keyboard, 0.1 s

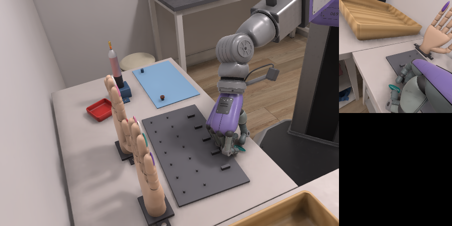R 110 512 498, 26 96 -9, -60 9 -79, 4, tips 17 31 104, 18 65 105, 6 36 86, -9 31 78, -18 32 70. Base. Camera 1312, -7 61 79, 99 11 0

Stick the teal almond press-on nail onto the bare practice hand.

> f2 x1
